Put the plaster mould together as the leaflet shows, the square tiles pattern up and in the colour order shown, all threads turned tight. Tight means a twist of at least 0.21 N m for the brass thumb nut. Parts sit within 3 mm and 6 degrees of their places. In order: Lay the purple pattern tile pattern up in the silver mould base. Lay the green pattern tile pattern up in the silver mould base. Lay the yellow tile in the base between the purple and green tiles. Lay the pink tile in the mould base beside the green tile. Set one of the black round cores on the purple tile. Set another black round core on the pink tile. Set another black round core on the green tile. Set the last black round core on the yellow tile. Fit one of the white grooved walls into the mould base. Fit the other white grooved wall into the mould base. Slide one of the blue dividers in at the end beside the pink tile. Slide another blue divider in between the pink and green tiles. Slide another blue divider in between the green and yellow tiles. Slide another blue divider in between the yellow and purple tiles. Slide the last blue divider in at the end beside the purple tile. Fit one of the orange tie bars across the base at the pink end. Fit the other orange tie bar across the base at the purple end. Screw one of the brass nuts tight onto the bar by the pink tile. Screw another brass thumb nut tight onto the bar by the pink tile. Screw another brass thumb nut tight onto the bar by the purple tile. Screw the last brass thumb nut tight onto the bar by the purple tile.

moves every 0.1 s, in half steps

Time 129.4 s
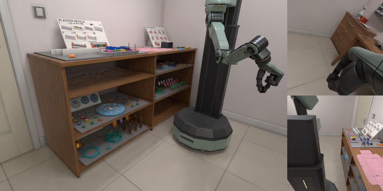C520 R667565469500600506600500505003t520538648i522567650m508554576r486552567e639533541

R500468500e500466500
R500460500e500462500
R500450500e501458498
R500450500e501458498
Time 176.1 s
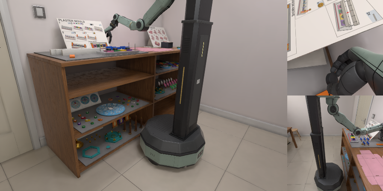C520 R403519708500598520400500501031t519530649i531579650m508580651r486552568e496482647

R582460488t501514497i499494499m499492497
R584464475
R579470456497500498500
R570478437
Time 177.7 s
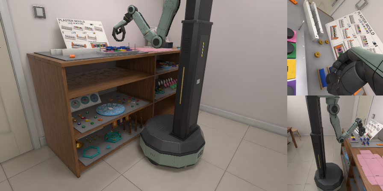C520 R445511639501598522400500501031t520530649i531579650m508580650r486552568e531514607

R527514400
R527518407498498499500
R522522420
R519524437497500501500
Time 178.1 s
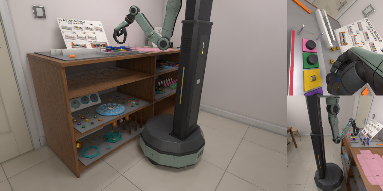C520 R450515619501598522400501501031t520530649i531579650m508580650r486552568e541517599

R515524455
R510520476496500500500t500513497m500493498
R505510491t500511498m500494498r500500499
R501502498t499509498i499496499m500495498
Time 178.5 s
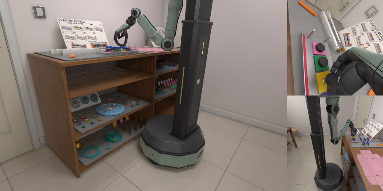C520 R453519612501598520400501501031t519530649i531579650m508580650r486552568e547517597

hold
hold
Rt501510498
hold
R498502499
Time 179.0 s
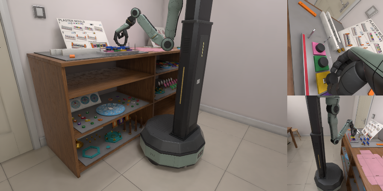C520 R453519612501598520400501501031t519530649i531579650m508580650r486552567e547517597

R497504498
R497508498
R498514499
R500516500
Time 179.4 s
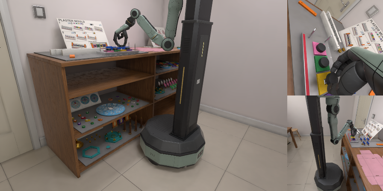C520 R452521612501598520400501501031t519530649i531579650m508580650r486552567e548517597

R500514500
R500514500
R500516500
R500514500
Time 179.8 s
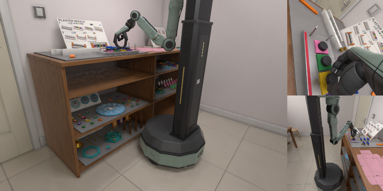C520 R452524612501598520400501501031t519530649i531579650m508580650r486552567e550518596

R500510500501498503500
R500508500
R500506500500500500500
R500504500
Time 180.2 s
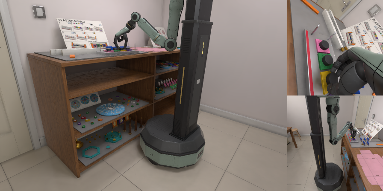C520 R452526612500598520400500500031t519530649i531579650m508580650r486552567e552518596

hold
R500502500
Rt501511498i500495499
Rt501510498i500496499m500495499
Rt500504499i500498499m500498499
Rt500499500i499500500m500501500
Ri499501500
Ri500502500m500501500
Rt500499500m500501500
Rt500498500i500503500m500503500
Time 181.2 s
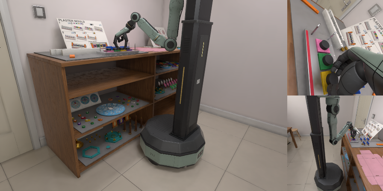C520 R452526612500598520400500500035t519527649i531581650m508582650r486552567e552518596

Rt500494500i500508500m500507500r500499502
Ri500510500m500507500r500497507
Rt501498500i500506500r500497509
Ri500502500m500501500r500498508
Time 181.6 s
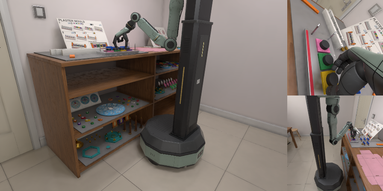C520 R452526612500598520400500500047t519523649i530589650m508589650r487548575e552518596

Rr500500505
Rr500500503
Rr500500502
R500498500
R500496500
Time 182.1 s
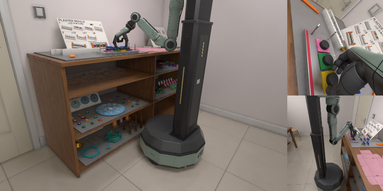C520 R452526612500598520400500500047t519523649i530589650m508589650r487548579e552518596

R498494499i501500500
R500490500i500499500
R500484500
R499478502
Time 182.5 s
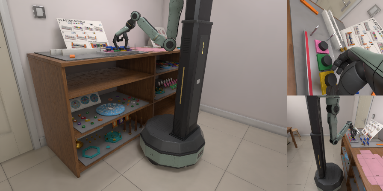C520 R452524612500598520400500500047t519523649i531589650m508589650r487548579e551518596

R500474500
R500468500
R500468500
R500478500
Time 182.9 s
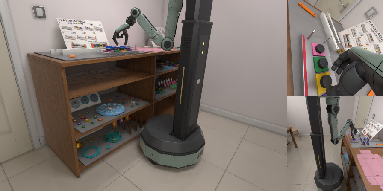C520 R452517612500598520400500500047t519523649i531589650m508589650r487548579e546517597

hold
hold
R482494494500504500500t500501500m500499500
R461484487497510501500t500505500i500496500m500495500
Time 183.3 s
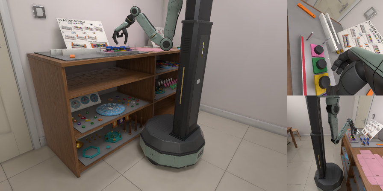C520 R451516611500598520400500502046t519523649i531588650m508589650r487548579e543517597

R439478478496514500500
R423476473496518500500t500505500i500496500m500495500
R413476470495520501500t500501500i500501500m500499500
R408478467495522501500t500504499i500498500m500498499r500500499
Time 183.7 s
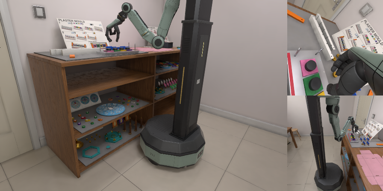C520 R435511606503599516401500515036t520529649i531585650m508583650r487548579e525513596

R404484466495522501500t500501500i500499500m500499500r500500501
R402492465494522503500i500501500r500500501
R400502464492524505500t500505500i500499500m500497500r500500499
R403510464494524506500t500501500i500499500m501500500r500501500
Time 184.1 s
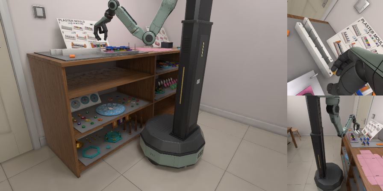C520 R413509598505599510405501532033t520531649i531584650m508581650r487548580e507505592

R405518465495522504500t500502500i500499500m500499500r500501500
R405522465495522504500t500498500i500498500m500501500r500500501
R405524467494522506500
R407524468494522506500
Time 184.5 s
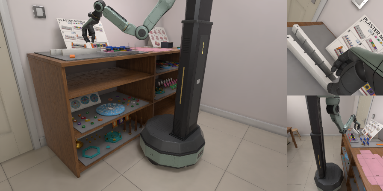C520 R392513590505600506413501549031t520531649i531582650m508581650r487549580e493496587

R415520471496520507500
R422518470496518507500
R427516473496516507500
R434514477497516505500
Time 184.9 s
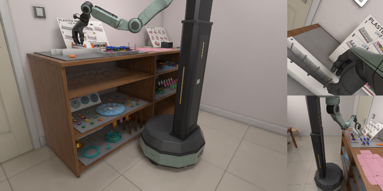C520 R374517583503600502421501561032t520531649i530581650m508582650r487549580e480484582

R441514479497514505500
R452510483497512505500
R465508489497508505500
R482504494498504503500
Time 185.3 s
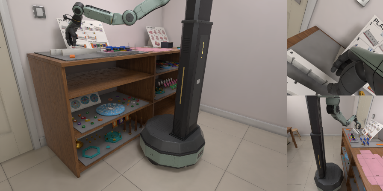C520 R363519579501600500427501568032t520531649i530581650m508582650r487549580e471472579

R496502500
hold
hold
R500510500
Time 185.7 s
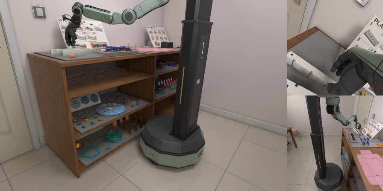C520 R362520579500600500427500568032t520531649i530581650m508582650r487549580e471471579

R498518499502500501500
R498524499
R498526499
R500524500
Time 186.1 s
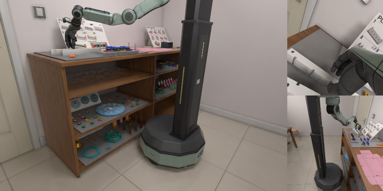C520 R361525579500600500427500568032t520531649i530581650m508582650r487549580e471471578

R500520500
R502516501
R502512501
R500506500
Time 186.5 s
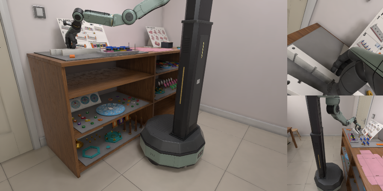C520 R362528579500600500427500568032t520531649i530581650m508582650r487549580e471472579

hold
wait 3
Rt500501500i500499500m500499500
Rt500505500i500496500m500495500
Ri500496500
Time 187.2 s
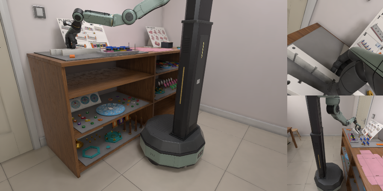C520 R361529579500600500427500568026t520533649i531579650m508579650r487549580e471472579

Rt500504500i500496500m500495500
Rt500504500i500496500m500495500
Ri500496500m500495500
Rt500501500i500496500m500498500
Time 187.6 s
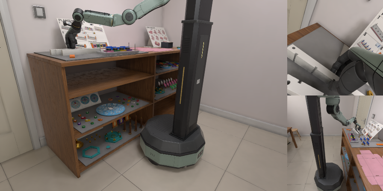C520 R361528579500600500427500568019t520536649i531574650m508574650r487549580e471472579

Rt500499500i500498500m500501500
Rt501510498i499496499m500495498r500500498
Rt502521494i499492497m500490496r500500496
Rt503528490i498488495m499486494
Rr500500496
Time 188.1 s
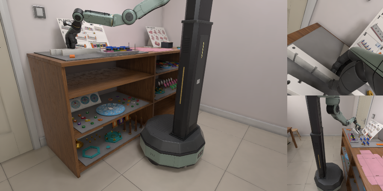C520 R362529579500600500427500568015t520539648i530573649m508573650r487549576e471472579

R500500500t503527490i498487496m499486494r500500497
Rr500500497
Rr500501497
R500498500
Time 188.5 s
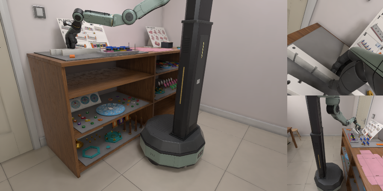C520 R362529579500600500427500568015t520539648i530573650m508573650r487549572e471472578

R500492500r500501497
R500484500
R500470500r500501497
R500462500
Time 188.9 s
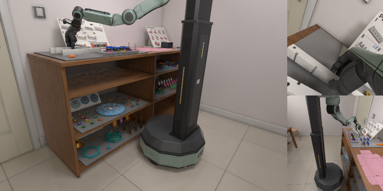C520 R361524579500600500427500568015t520539648i530573650m508573650r486550569e471472578

R502464501
R502472501r500501499
R500486500
R500494500
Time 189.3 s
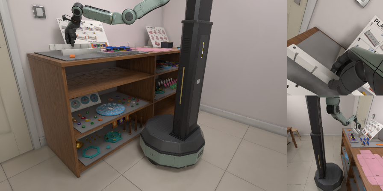C520 R362520579500600500427500568015t520539648i530573650m508573650r486552567e471471578

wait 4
R500496500
hold
hold
hold
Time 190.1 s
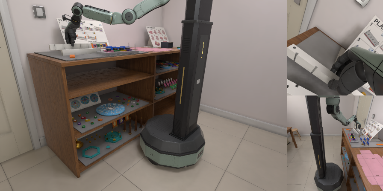C520 R362520579500600500427500568015t520539648i530573650m508573650r486552567e471471578

R502494501
R500486500e500490500
R500474500e500474500
R500462500e500462500
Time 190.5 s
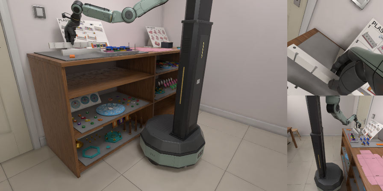C520 R361516579500600500427500568015t520539648i530573650m508573650r486552567e471469578

R502452501e500460500
R502450501e500460500
R502452501e500460500
R500456500e500460500
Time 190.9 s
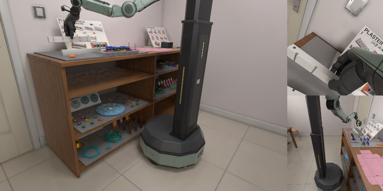C520 R362505579500600500427500568015t520539648i530573650m508573650r486552567e471460578

R500462500e500462500
R500464500e500464500
R502464501e500464500
R502462501e500462500
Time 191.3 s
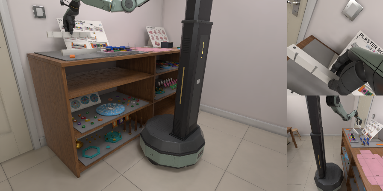C520 R362497579500600500427500568015t520539648i530573650m508573650r486552567e471451578

R500460500e500460500
R501458498e500462500
R501458498e500462500
R502462501e500462500
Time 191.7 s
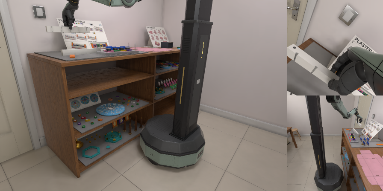C520 R362489579500600500427500568015t520539648i530573650m508573650r486552567e471443578

R502460501e500462500
R502460501e500462500
R500462500e500460500
R500470500e500462500
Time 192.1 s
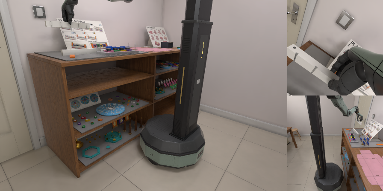C520 R362481579500600500427500568015t520539648i530573650m508573650r486552567e471434578

R500480500e502472501
hold
hold
hold
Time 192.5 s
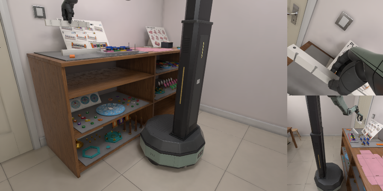C520 R362480579500600500427500568015t520539648i530573650m508573650r486552567e471431578

hold
R517498507
R535504516
R553514524
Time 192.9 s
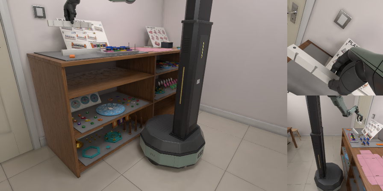C520 R366481581500600500427499568015t520539648i530573650m508573650r486552567e474436579

R565520531500502500500
R576526536
R583526537t502526490i498486495
R586528539
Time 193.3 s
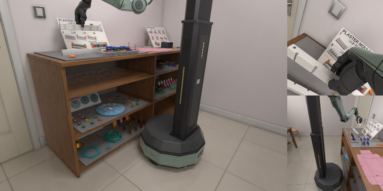C520 R383486589499600500427499569015t520539648i530573650m508573650r486552567e488452584

R586528539501502498500
R586530539
R586530539499502497500
R583530540
